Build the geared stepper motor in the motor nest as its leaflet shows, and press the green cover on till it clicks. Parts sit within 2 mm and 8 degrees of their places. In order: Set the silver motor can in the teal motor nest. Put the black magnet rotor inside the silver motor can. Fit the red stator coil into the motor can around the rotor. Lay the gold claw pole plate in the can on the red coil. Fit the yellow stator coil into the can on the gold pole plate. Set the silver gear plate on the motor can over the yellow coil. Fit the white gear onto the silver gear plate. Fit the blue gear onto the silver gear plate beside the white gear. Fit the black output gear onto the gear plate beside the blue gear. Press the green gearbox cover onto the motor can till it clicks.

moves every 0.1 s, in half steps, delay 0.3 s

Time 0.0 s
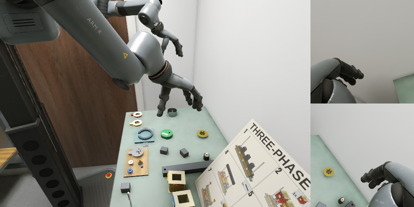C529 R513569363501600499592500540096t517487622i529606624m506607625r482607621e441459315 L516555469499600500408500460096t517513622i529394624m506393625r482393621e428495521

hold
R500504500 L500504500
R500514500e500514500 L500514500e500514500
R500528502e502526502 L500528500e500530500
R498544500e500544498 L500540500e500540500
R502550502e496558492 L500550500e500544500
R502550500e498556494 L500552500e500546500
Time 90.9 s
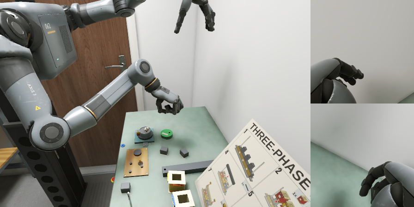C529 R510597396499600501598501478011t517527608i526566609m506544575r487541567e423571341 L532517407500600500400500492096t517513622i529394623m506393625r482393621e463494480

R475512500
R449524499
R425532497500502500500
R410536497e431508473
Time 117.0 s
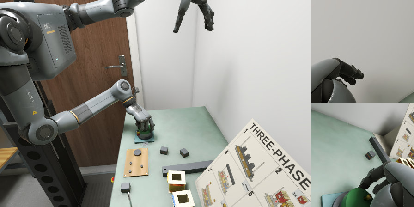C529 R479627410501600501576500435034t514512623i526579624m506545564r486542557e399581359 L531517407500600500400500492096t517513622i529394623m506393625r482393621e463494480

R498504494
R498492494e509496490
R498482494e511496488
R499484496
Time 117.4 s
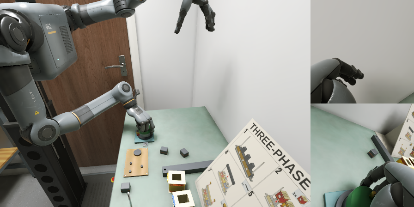C529 R479629410500600501576500435031t514513623i526577624m506545563r486542556e400581359 L532517407500600500400500492096t517513622i529394623m506393625r482393621e463494480

hold
hold
hold
hold
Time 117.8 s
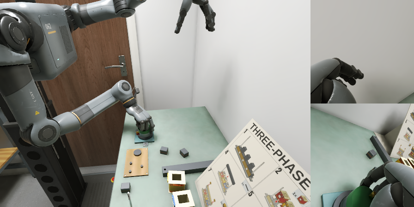C529 R479627410500600501576501435031t515513623i526577624m506545563r486542556e401581358 L532517407500600500400500492096t517513622i529394623m506393625r482393621e463494480

R501500502494502502500
R500502506490504501500
R499504504492504501500
R498504501
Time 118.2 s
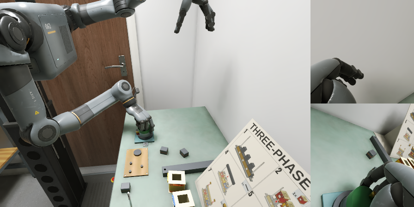C529 R479627410499600500575500434031t514513623i526577624m506545563r486542556e402581358 L532517407500600500400500492096t517513622i529394623m506393625r482393621e463494480

R497506499498500501500
R497504499
R498502501
hold
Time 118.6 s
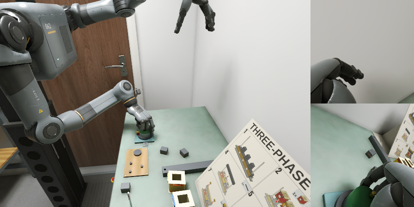C529 R479629410499600496574498433031t514513623i526577624m506545563r486542556e403581360 L532517407500600500400500492096t517513622i529394623m506393625r482393621e463494480

hold
Rt503520497i498480496
Rt501503500i500496500
Rt500499500i500501500
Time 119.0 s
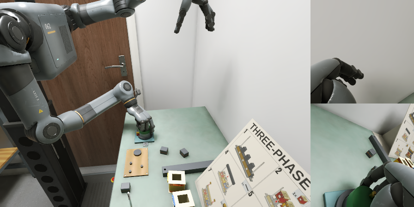C529 R479629410499600496574498433031t514514623i526577624m506545563r486542556e403581361 L532517407500600500400500492096t517513622i529394623m506393625r482393621e463494480

Rt500499500i500501500
Rt500499500i500501500
Rt500498500i500501500
Rt501493500i501507500m500499503r500499503
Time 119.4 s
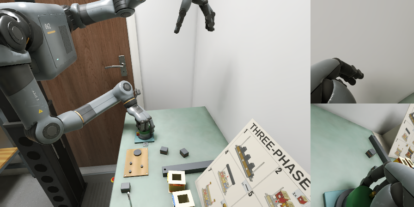C529 R479629410499600496574498433035t514511623i527580625m506545563r486542556e403581361 L531517407500600500400500492096t517513622i529394623m506393625r482393621e463494480

R500500500t502489500i501514500m500498505r500498506
Rt502491500i501511500m500499510r500498506
Rt502496500i501505500m500501508r500499506
Rm500500507r500500505
